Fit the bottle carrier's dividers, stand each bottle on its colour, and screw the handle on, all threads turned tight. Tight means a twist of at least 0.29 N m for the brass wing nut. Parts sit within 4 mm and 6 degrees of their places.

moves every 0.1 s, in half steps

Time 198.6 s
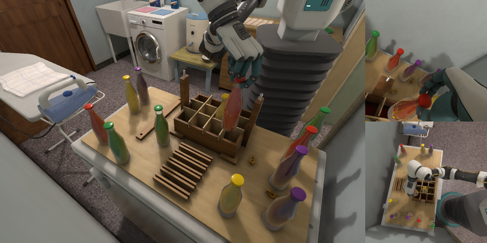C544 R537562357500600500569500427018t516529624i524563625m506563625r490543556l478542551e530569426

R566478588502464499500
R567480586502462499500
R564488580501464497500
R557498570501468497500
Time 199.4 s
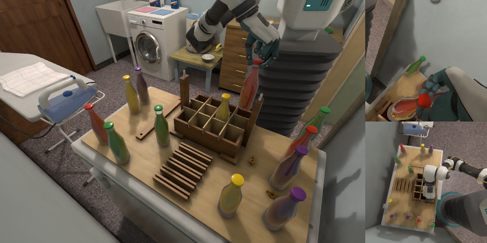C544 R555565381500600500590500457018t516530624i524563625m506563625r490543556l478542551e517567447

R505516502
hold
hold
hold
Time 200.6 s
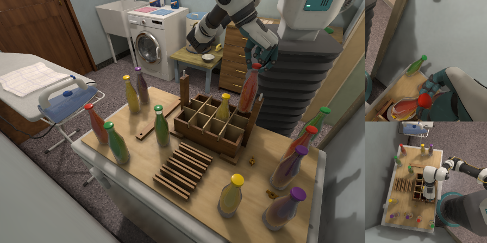C544 R555567381501600500590500457018t516530624i524563625m506563625r490543556l478542551e518568448

hold
R504500503498500501500
R504504503496500502500
R504508503
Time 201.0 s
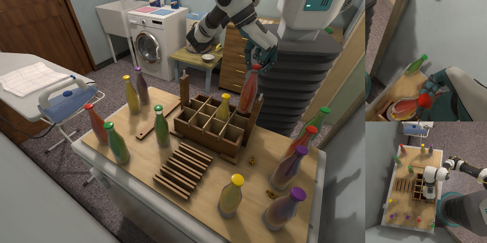C544 R555568381500600499590499457018t516530624i524563625m506563625r490543556l478542551e518568450

R503508501
R503510501t500517495
R502512499
hold
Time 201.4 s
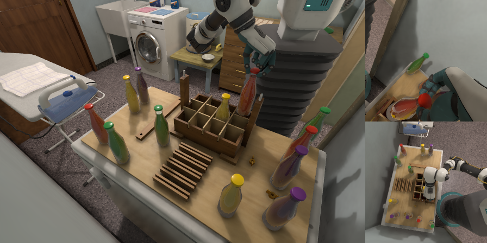C544 R555572381500600499590499457018t515530624i524563625m506563625r490543556l478542551e518570452

R503500501
hold
hold
hold
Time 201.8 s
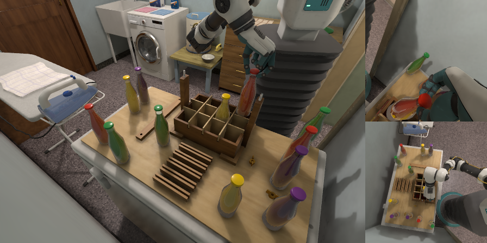C544 R555572381500600499590499457018t515530624i524563625m506563625r490543556l478542551e518570452

R504506500
R504520498497500499500
R504540500
R503556501
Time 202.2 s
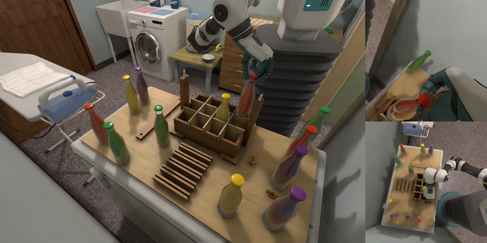C544 R555579381501600498590498457018t515530624i524563625m506563625r490543556l478542551e519572455

R503566501
R502564499
R504550500
R504530500
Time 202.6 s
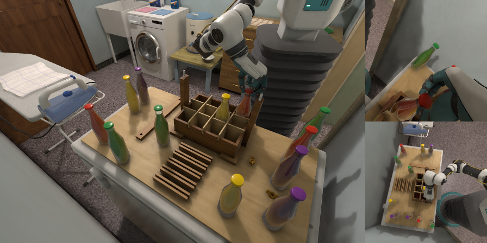C544 R555591381501600498590498457018t515530624i524563625m506563625r490543556l478542551e525579459

R503512501
R503506501t501513496i499494498m500493497
Rt500504499i500498499m500498499
Rt500499500i500501500m500501500
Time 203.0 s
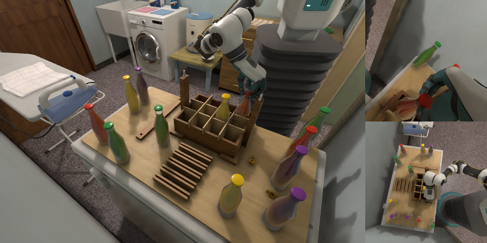C544 R555593381501600497590498457019t515529624i525564625m507563625r490543556l478542551e526581460

Rt500497500i500503500m500503500
Rt500495500i500505500m500505500
Rt500492500i499509500m500510499r500498504l500498504
Rt500494500i499509500r500499504l500499503
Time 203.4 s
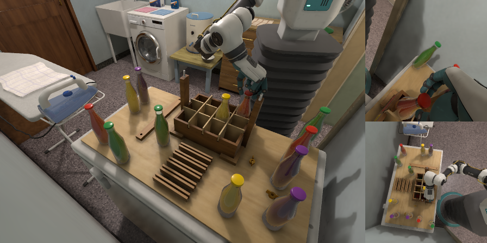C544 R555593381500600497590498457033t515523624i524571625m507571625r490542558l478541552e526580460

Ri499504500m500505500r500498507l501498506
Rl501499503
Rm500499501r500500504l500500502
Rr500500502l500500502
Rr500500502
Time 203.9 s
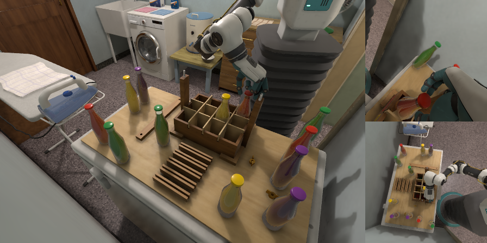C544 R555593381501600497590498457037t515520624i523573625m507573626r490541564l478540557e526580460

hold
Rr500500502l500500502
R502490499
R502478499
R505458491500498500500
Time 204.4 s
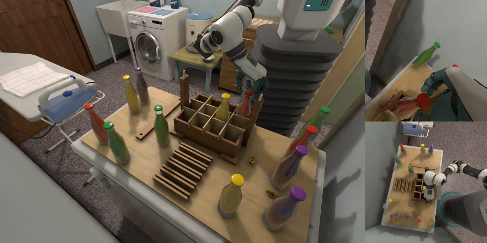C544 R555591381501600497590498457037t515520624i523573625m507573626r490541566l478540559e525579460

R509440481501496497500r500499500
R514430458501498493500t500499501i500501501m500501500
R519430433500504487500
R520438411499514485500
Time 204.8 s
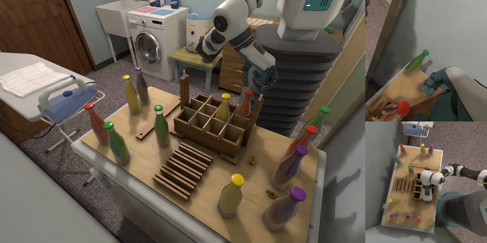C544 R557579373506600498590494457039t515520625i523574626m507574626r490540566l478540559e529579445

R515450400501522488500
R507462397500526491500
R499472394500530496500
R490484394499534498500
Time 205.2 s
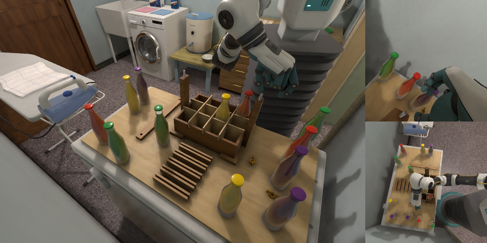C544 R558571352513599497581488442039t515519625i523574626m507574626r490540566l478540559e544578423

R485490392499536503500
R481496394500538504500
R484502395500538504500
R487508398501540506500
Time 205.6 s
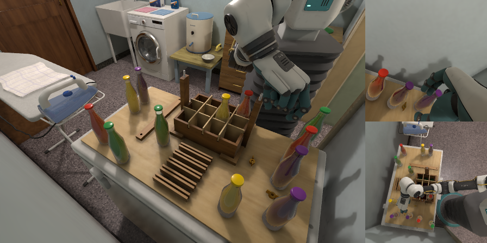C544 R555570330511599495564489424039t515519625i523574626m507574626r490540566l478540559e555571408

R491512400501540506500
R497518409502540508500
R503524412502540508500
R511530420503538507500
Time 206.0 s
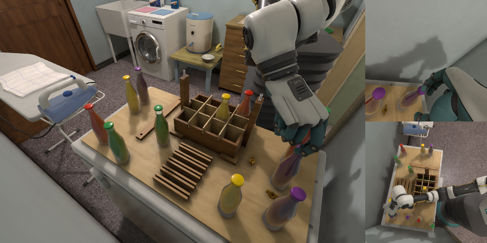C544 R554574310506600496541493409039t515519625i523574626m507574626r490540566l478540559e566563398

R516536426503538507500
R519542433506538508500
R519546442505534506500
R514544456503526505500
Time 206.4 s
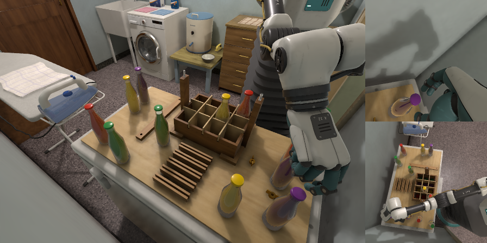C544 R558582296502600500517499402039t515519625i523574626m507574626r490540566l478540559e574554392

R508538474500518504500
R501526488499512503500
hold
hold
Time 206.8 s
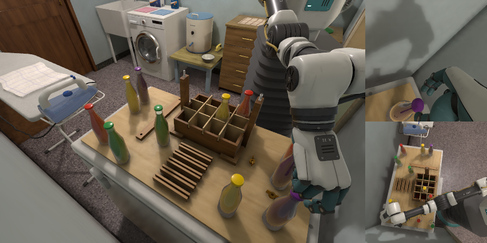C544 R559588292501600500508500400039t515519625i523574626m507574626r490540566l478540559e577551391

hold
hold
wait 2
R502498504
hold
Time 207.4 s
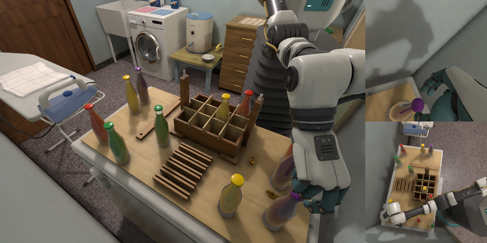C544 R559588292501600500508500400039t515519625i523574626m507574626r490540566l478540559e577552391

R502496504
R502494504
hold
hold
R502510504501500502500
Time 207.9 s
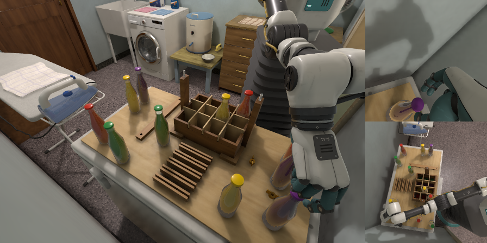C544 R558588292501600500508500400039t515519625i523574626m507574626r490540566l478540559e577552391

R502522504
R504530503
R504526503t500507500i500494500m500494500
R504518503
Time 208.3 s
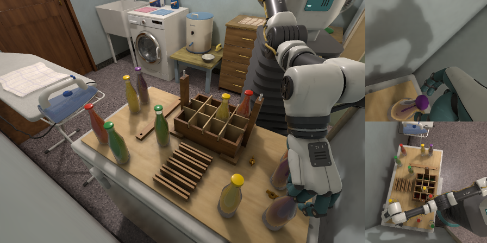C544 R558594292500600500508500400037t515520625i523573626m507573626r490540566l478540559e577553392

R504508503t500507500i500493500m500494500
Rt500506499i500493499m500494499
Rt500506500i500493500m500494500
Rt500501500i500494500m500494500
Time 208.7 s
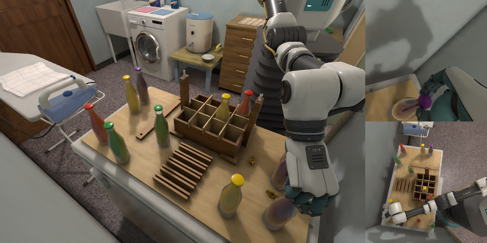C544 R558595292500600500508500400022t515527625i524565626m507565625r490540566l478540559e577554392

Rt500501500i500499500m500499500
Rt501509497i500497498m500498498r500500499l501500499
Rt502517495i499495498m499495497r500500497l501500498
Rt502520493i499492497m499492496
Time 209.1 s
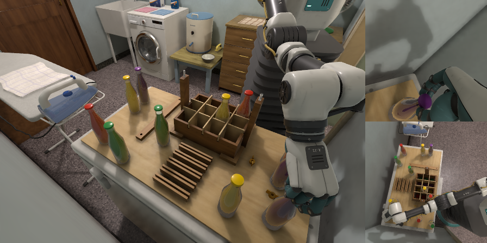C544 R558595292500600501508501400020t515529624i524564625m507564625r490540565l479540559e577554392

Rt502518494i498491497r500500497l501500497
Ri498490497m500491497r500500497
Rt501516495r500500497l500500498
Ri499490497r500500497l500500498
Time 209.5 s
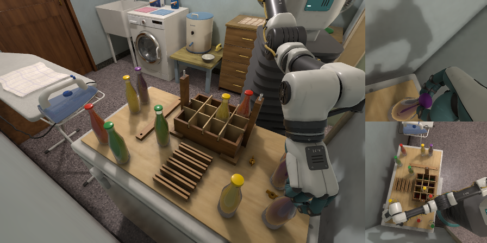C544 R558595292500600500508500400018t515531624i523563625m506563625r490540562l479540556e577554392

R502494504r500500497l500500498
R502492504
R502484504r500501497l500501498
R502472504500498500500
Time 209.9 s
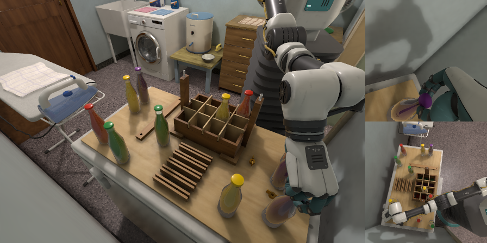C544 R558595292500600500508500400018t515531624i524563625m506563625r491540559l479540553e577554392

R494454510498494501500
R485440520498488501500r499501499l500501498
R469432537500478500500
R454430553500472500500
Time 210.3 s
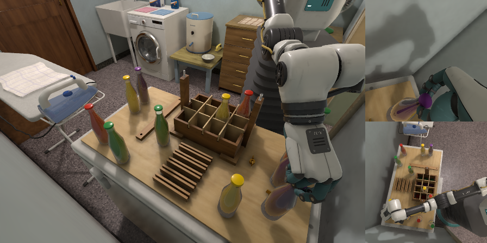C544 R555585296500600500517500401018t515531624i524563625m506563625r490541557l478541551e574555393

R446434569500468500500r500502499
R445444581502466499500
R444448588503466501500
R447454594502468499500
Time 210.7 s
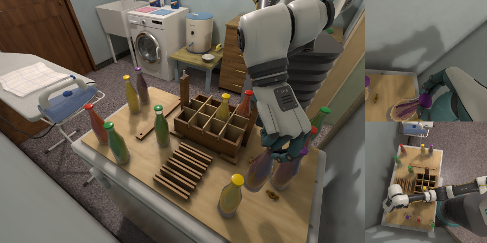C544 R543574311499600500539500408018t515531624i524563625m506563625r490543556l478542551e561559398

R450460596502470499500
R449464599502470499500
R450466601502472499500
R450470601502474499500
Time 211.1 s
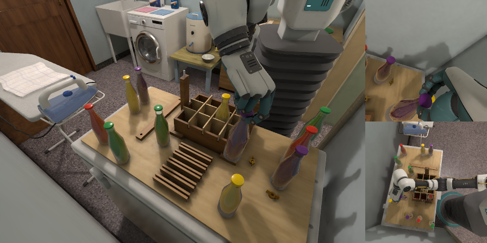C544 R532567330499600499557500418017t515531624i524563625m506563625r490543556l478542551e545563407

R452474604502476499500
R454476604502480499500
R455478603501482497500
R456482605502482499500
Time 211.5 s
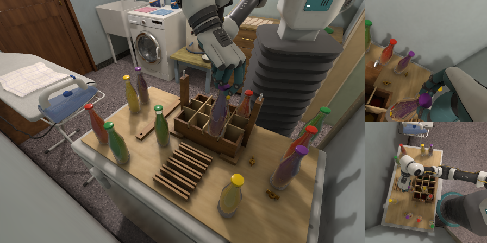C544 R524564348499600499567500426017t515531624i524563625m506563625r490543556l478542551e526563425

R458488599502484499500
R463496590502488499500
R473504570501492497500
R483512548501494497500
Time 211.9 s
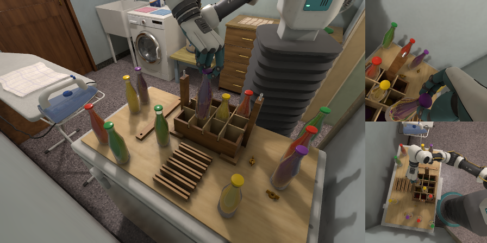C544 R514563369499600500575500434017t515531624i524563625m506563625r490543556l478542551e511556448

R491518528
R497518512500498500500
R502510504
hold
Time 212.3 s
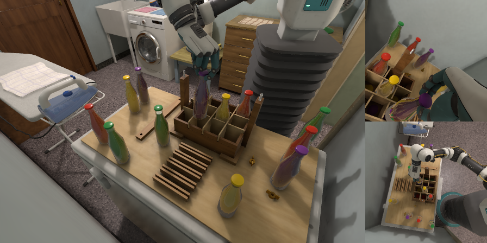C544 R513567372500600500576500436017t515531624i524563625m506563625r490543556l478542551e508553456

hold
hold
R501496502496500497500
R501498502494500496500
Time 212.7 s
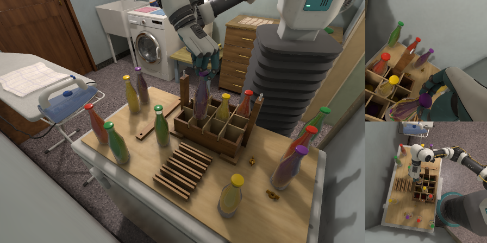C544 R513568372500600499576499436017t515531624i524563625m506563625r490543556l478542551e507553456

R500500504493500494500
R500502504493500494500
R501504502
R503506501497500499500
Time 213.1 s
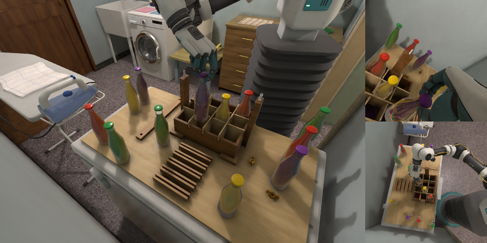C544 R512569372504600495576494436017t515531624i524563625m506563625r490543556l478542551e506550461

R504510500
R504512503
R503506501
R503500501
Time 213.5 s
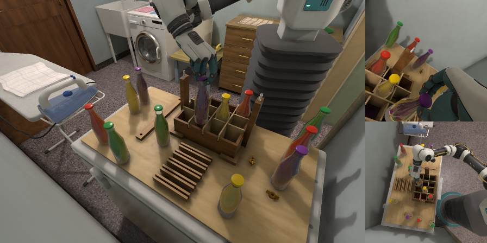C544 R513572372504600494576493436017t515531624i524563625m506563625r490543556l478542551e506550462

hold
hold
Ri498490497m500491496
hold
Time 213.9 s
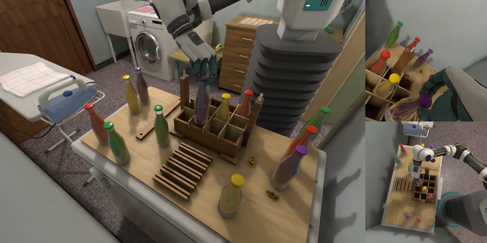C544 R513572372504600494576493436017t515531624i524563625m507563625r490543556l478542551e506550462

R504494500
hold
hold
hold
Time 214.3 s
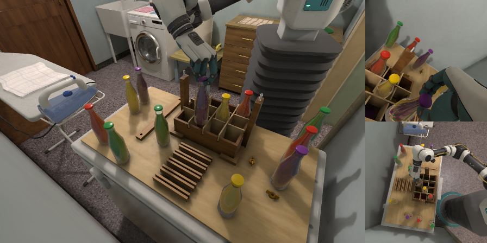C544 R513572372504600494576493436017t515531624i524563625m507563625r490543556l478542551e506551462

R504504503
R504518503
R504540503501500502500
R504556503
